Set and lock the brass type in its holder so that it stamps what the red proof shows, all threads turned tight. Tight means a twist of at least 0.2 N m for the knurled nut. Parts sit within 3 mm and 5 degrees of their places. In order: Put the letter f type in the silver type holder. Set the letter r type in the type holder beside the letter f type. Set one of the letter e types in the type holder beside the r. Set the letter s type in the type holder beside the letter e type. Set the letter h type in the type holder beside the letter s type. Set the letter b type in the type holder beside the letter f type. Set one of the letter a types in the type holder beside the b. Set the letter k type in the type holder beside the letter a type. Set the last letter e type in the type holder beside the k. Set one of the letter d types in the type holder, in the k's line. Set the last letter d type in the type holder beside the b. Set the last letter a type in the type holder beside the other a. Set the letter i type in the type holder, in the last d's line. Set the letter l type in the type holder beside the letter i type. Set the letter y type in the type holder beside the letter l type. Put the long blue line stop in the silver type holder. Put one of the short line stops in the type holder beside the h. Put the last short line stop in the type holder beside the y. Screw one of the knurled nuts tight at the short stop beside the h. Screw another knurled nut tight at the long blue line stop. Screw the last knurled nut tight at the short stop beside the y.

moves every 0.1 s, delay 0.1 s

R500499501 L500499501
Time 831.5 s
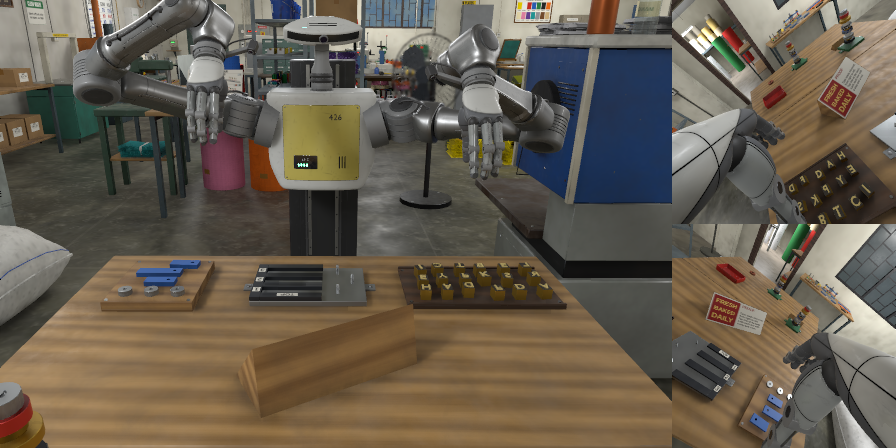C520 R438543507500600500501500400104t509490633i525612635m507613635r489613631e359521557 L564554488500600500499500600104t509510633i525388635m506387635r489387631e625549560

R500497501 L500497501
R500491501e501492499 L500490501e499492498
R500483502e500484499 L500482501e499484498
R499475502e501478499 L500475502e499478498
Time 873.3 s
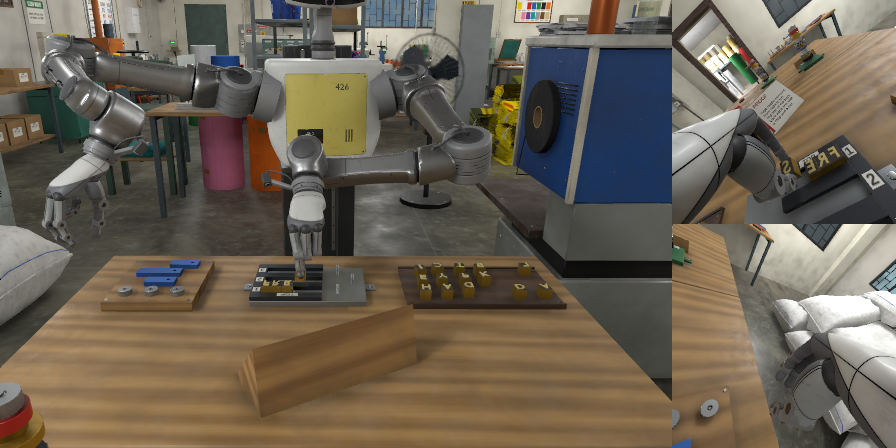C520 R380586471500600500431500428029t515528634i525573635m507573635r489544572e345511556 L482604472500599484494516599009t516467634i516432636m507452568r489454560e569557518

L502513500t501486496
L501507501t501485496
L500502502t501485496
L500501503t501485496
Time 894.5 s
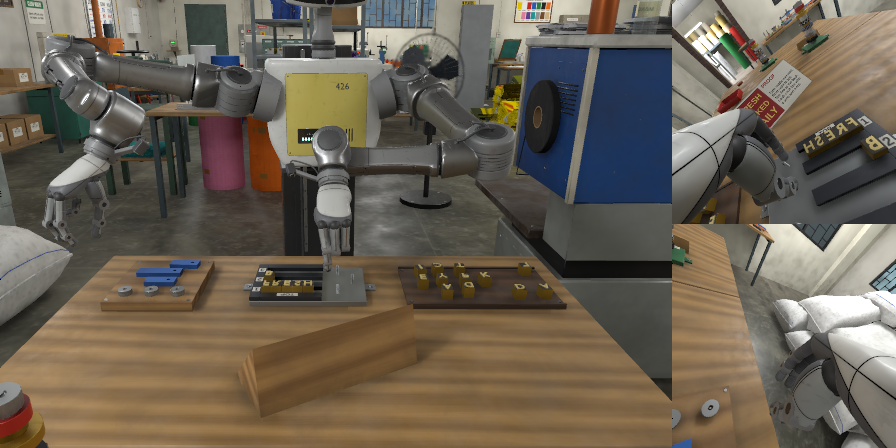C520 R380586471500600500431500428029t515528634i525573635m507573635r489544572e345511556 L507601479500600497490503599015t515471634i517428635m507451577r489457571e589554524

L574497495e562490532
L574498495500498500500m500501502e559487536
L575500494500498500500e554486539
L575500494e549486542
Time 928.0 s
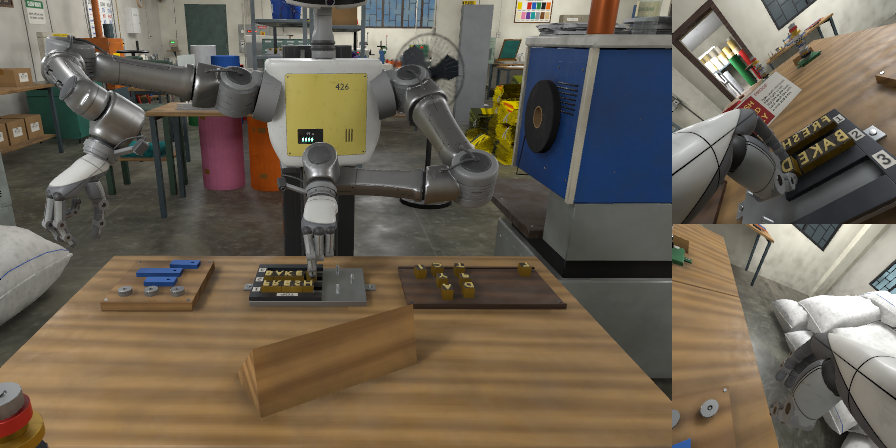C520 R380586471500600500431500428029t515528634i525573635m507573635r489544572e345511556 L488608483498599484494516599008t516466634i517431635m507451568r489453560e576571526

L500501498508500500500t500487496
L498502497509500500500t500487496i502514496e495493496
L497502498508500500500t500487496
L498500500t500487496
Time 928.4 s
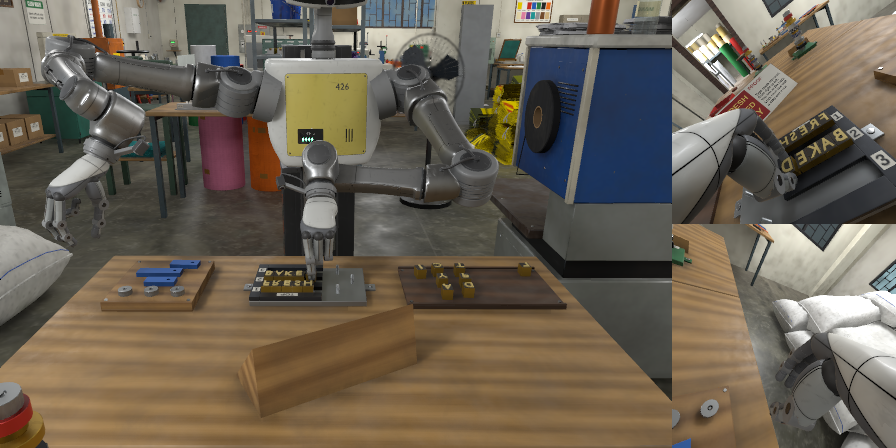C520 R380586471500600500431500428029t515528634i525573635m507573635r489544572e345511556 L487610482498600496494504600008t516466634i517431635m507451568r489453560e574570524

L499500501t500487496
Lt500487496
Lt500487496
Lt500487496
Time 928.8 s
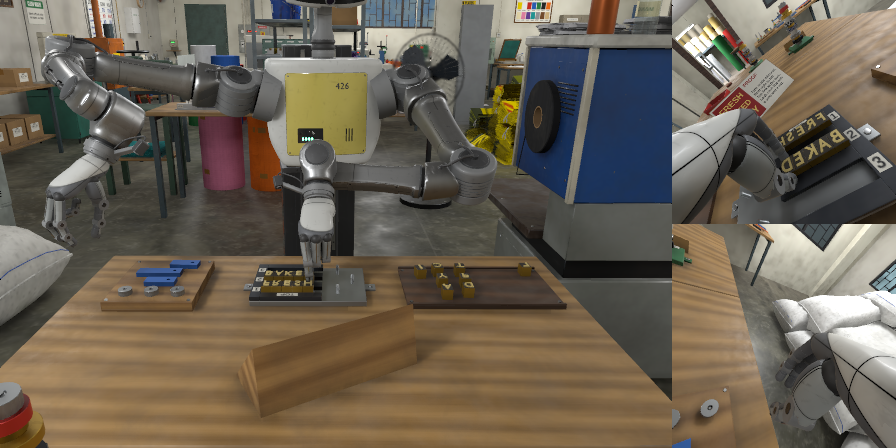C520 R380586471500600500431500428029t515528634i525573635m507573635r489544572e345511556 L486610482498600497494503600008t516466634i517431635m507451568r489453560e574569524

Lt500487496
Lt500493498i501507498
Lt500499500i500500501
Lt500501500i500499500
hold
L501498501t500502500i500500499
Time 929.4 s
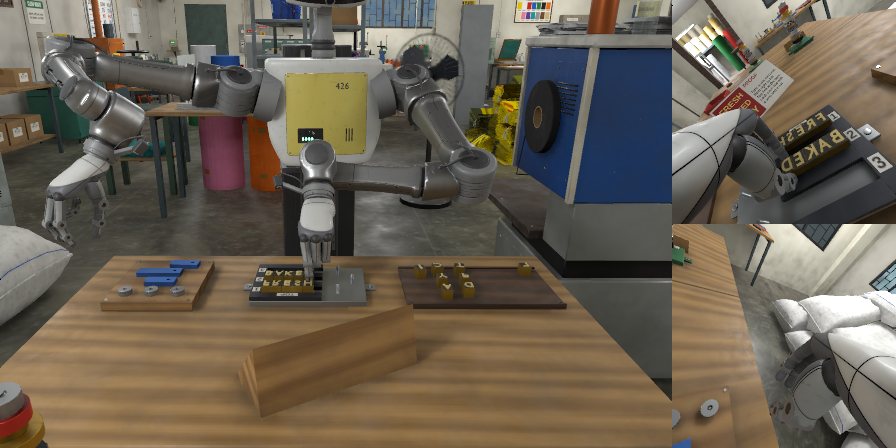C520 R380586471500600500431500428029t515528634i525573635m507573635r489544572e345511556 L486610482498600497494503600010t516466634i517428636m507451568r489453560e574569524

L501495501
L502489501
L504482501
L508482500t500501500m500500501r500501501
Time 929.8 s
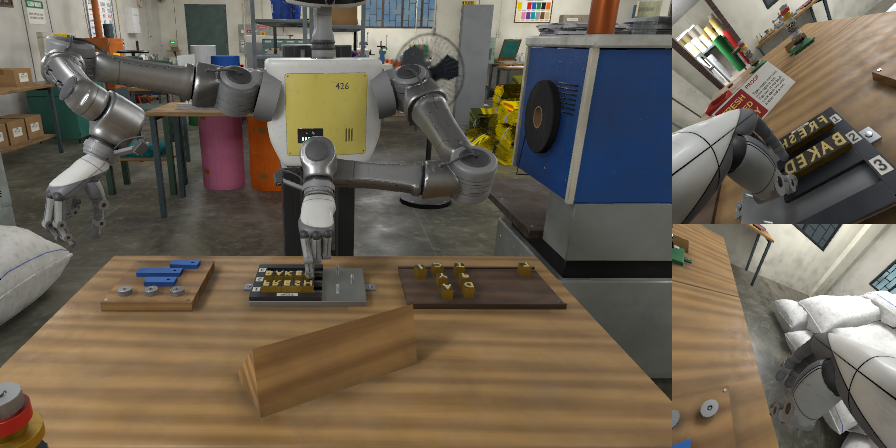C520 R380586471500600500431500428029t515528634i525573635m507573635r489544572e345511556 L487606482498600496494503600012t516468634i517428635m507451568r489453560e574568524

L514488499t500502500m500501506r500502505
L529493497r500503507
L549495494500501500500t500502500m500500507r500503507e545490513
L563494492m500500502r500501506e556486519
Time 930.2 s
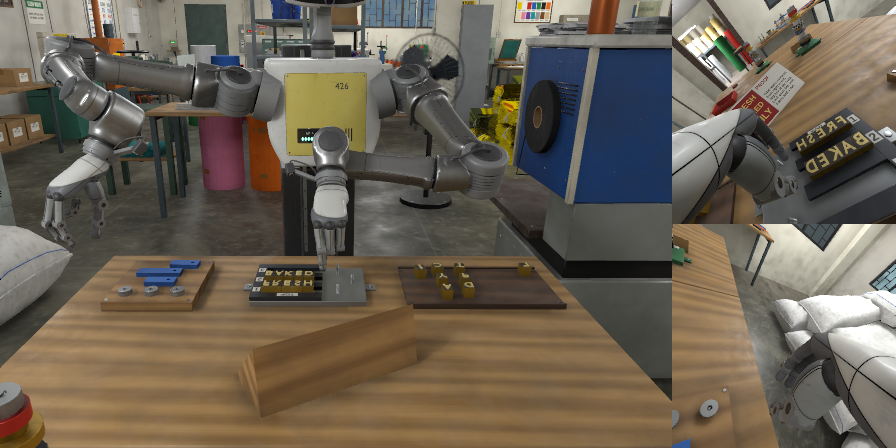C520 R380586471501600500431500428029t515528634i525573635m507573635r489544572e345511556 L499602481498600496495504600013t515470634i517428635m507453574r489456567e586565527

L567495491500501499500i499500500m500500502
L566497491501501499500m499500502
L565498491r500500501
L565501492500501499500m500500502e548484534
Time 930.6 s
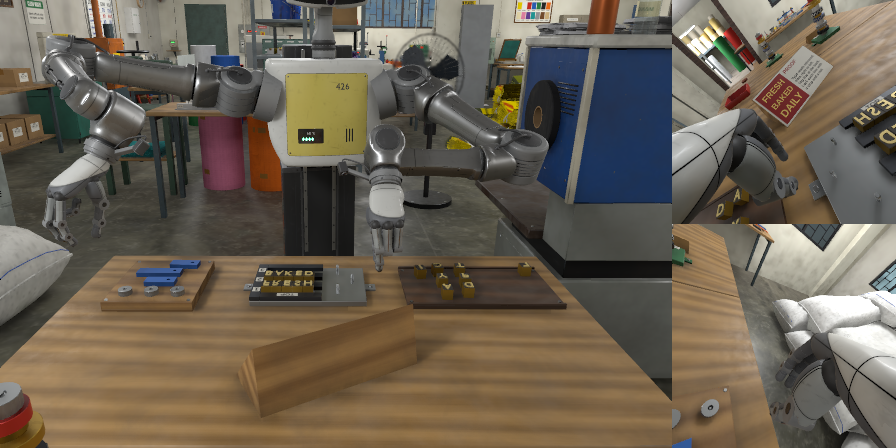C520 R380586471500600500431500428029t515528634i525573635m507573635r489544572e345511557 L527601477499600497496503600014t515471634i516428635m507453577r489456571e609560539

L566502492500502499500m500500502
L565504491m500500502
L564506491m500500502
L553505494
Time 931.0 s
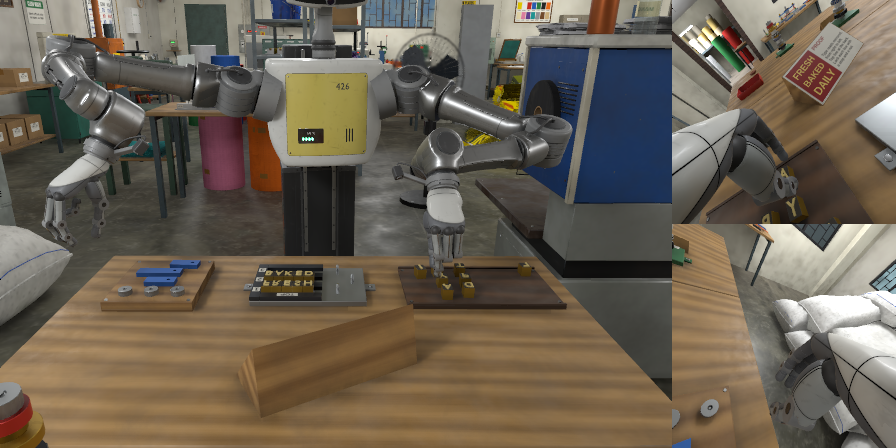C520 R380586471500600500431500428029t515528634i525573635m507573635r489544572e345511557 L558603473499600498498502600014t515470634i516428635m507453579r489457571e626554555

L537503496
L519502498500501499500
hold
L501499501
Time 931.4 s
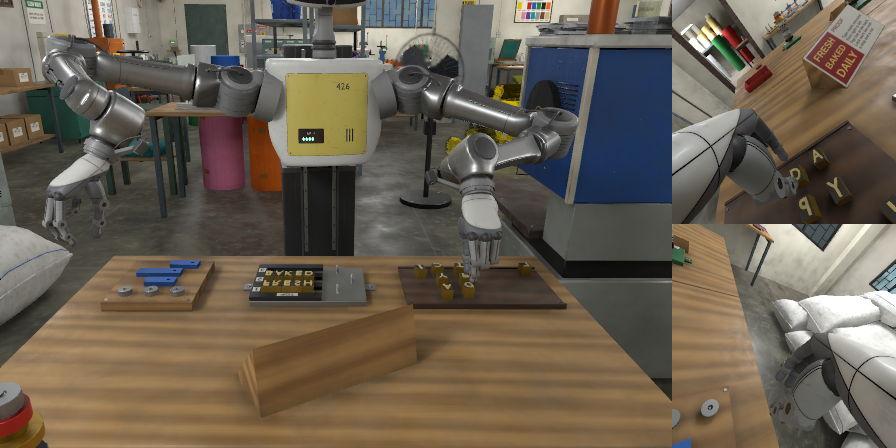C520 R380586471500600500431500428029t515528634i525573635m507573635r489544572e345511557 L565604472500600498499502600014t515470634i516428635m507453580r489457571e630552560

L500499501
hold
L501503501
L501509501500498501500e499504500
L500513501
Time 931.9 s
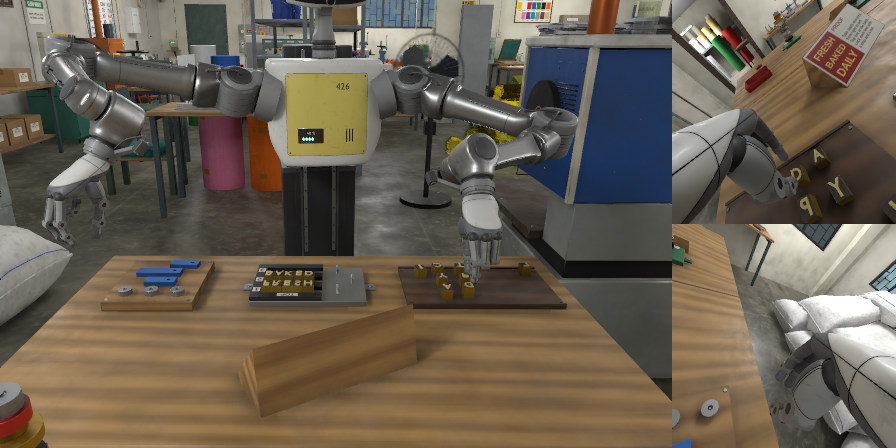C520 R380586471500600500431500428029t515528634i525573635m507573635r489544572e345511556 L565605472500600498499502600014t515470634i516428635m507453580r489457571e630552560

L500513502
L500511502
L501507501
L501503501
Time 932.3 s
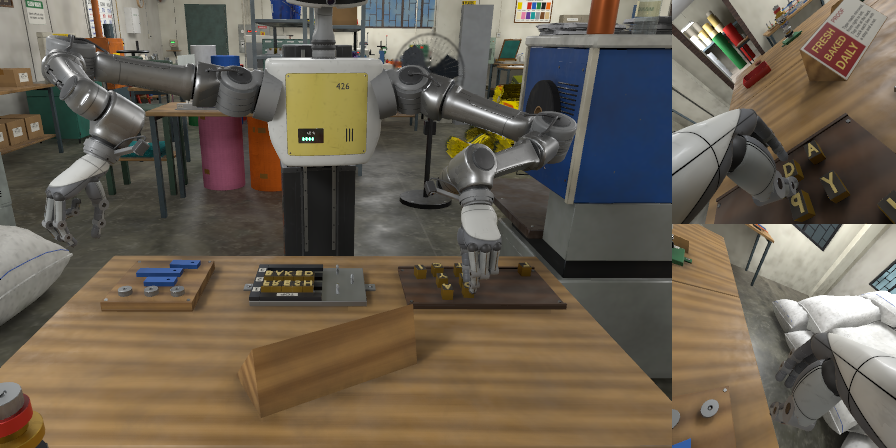C520 R380586471500600500431500428029t515528634i525573635m507573635r489544572e345511556 L565610472499600498497502600014t515471634i516428635m507453580r489457571e629555561

hold
L500499501
hold
hold
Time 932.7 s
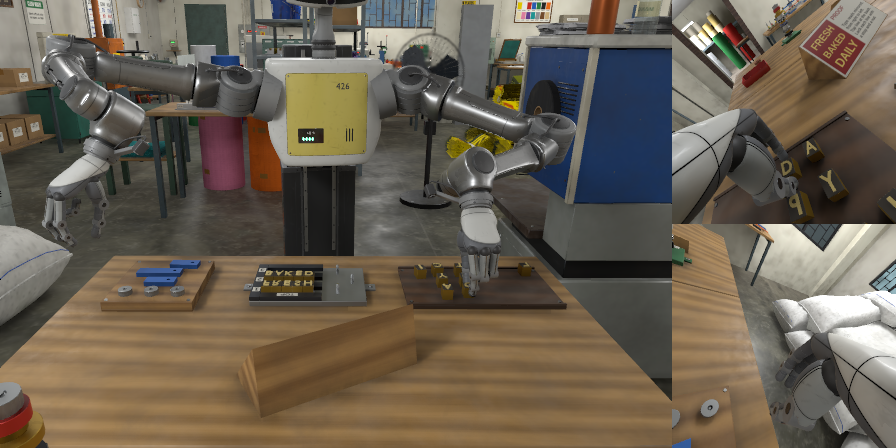C520 R380586471500600500431500428029t515528634i525573635m507573635r489544572e345511556 L565611472499600498497502600014t515471634i516428635m507453580r489457571e629555561

Lt500498500i500502500
Lt500496500i500504500
hold
Lt500496500i500504500
Lt500498499
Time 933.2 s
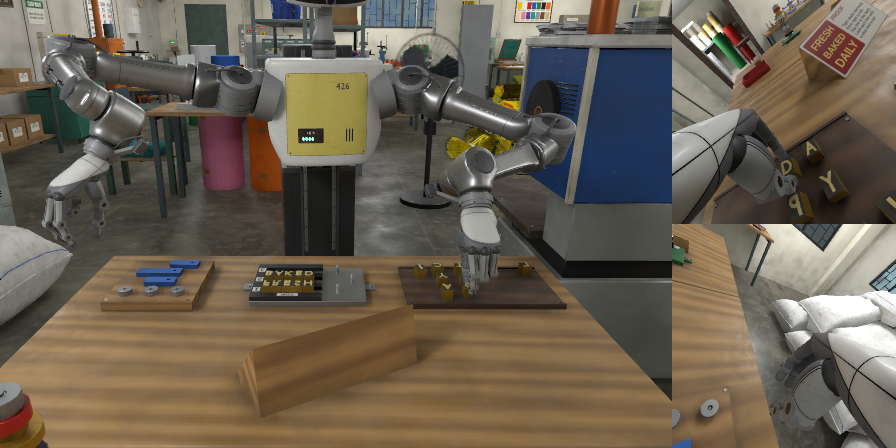C520 R380586471500600500431500428029t515528634i525573635m507573635r489544572e345511556 L565611472499600498497502600010t515468634i516430636m507453580r489457571e629555561

L501499501t500493498i501508498m500500498r500500498
L501495501t501487497i502513496m500500496r500500497
L500490501t501487496r500500497
L498480501t501485496i502513496m500500497r500500497
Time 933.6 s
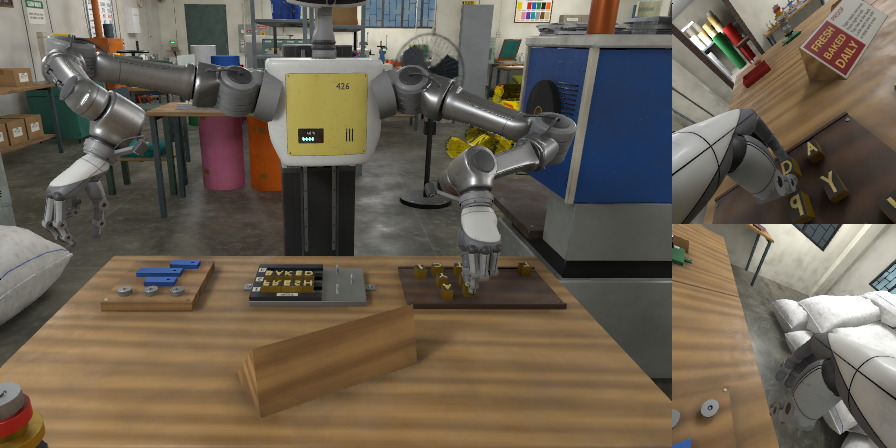C520 R380586471500600500431500428029t515528634i525573635m507573635r489544572e345511556 L565609472499600498497502600009t516467634i516432635m507453576r489456568e629554561

L496474502500501500500t501486496i502514496m500500497r500500497
L491480503503508500500t501486497m500500497r500500497
L482490504507518499500t501486496m500500497r500499497
L465495506513534497500t501486496m500500497r500499497
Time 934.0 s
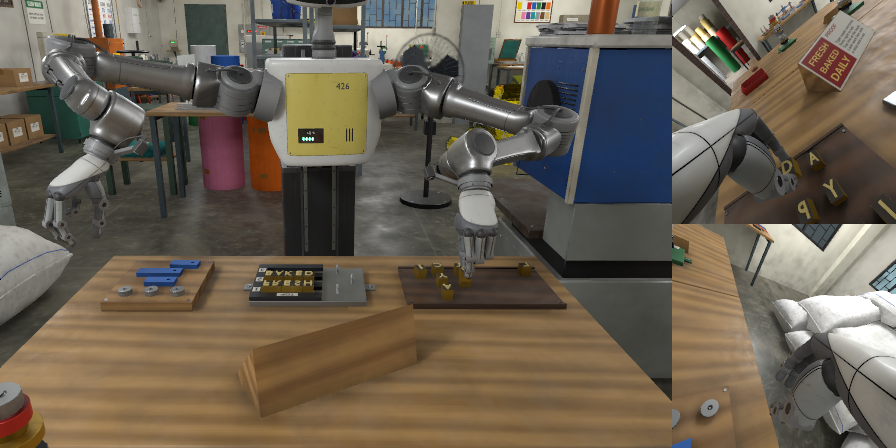C520 R380586471500600500431500428029t515528634i525573635m507573635r489544572e345511556 L560602473500600502510498599008t516467634i516432635m507453573r489456564e629548558

L448495509517548494500t501486496m500500497r500499497
L439494511516554492500t501486496m500500497
L436494514512555491500t501486496m500499497r500499498
L437495516508555492500t501486496
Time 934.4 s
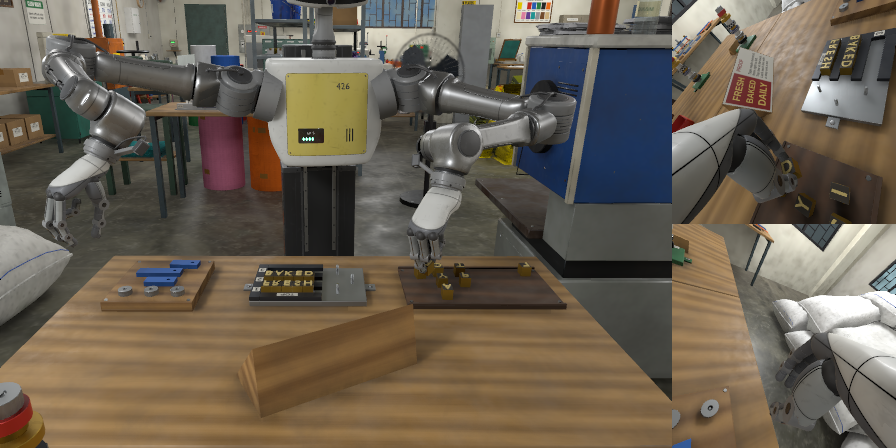C520 R380586471500600500431500428029t515528634i525573635m507573635r489544572e345511556 L537600477520596517572473564009t516467634i516432635m507452569r489455561e615538539

L438496517505556494500t501486496r500498499
L439497517502556498500t501486496e447496464
L440498517501555502500t501486496e448500470
L443500517502555507500t501486496
